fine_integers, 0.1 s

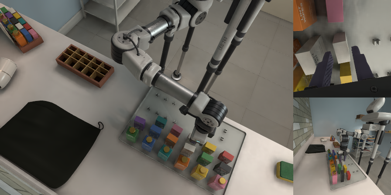R 585 330 75, 0 0 -100, -95 -31 0, 33. Base. Camera 940 338 901, -37 -28 -89, -67 74 5
58486,32988,7512,25412,-18386,-6,3314,0,0,0

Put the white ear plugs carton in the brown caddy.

58484,32987,6412,25426,-18396,-1,3314,-1,-20,0
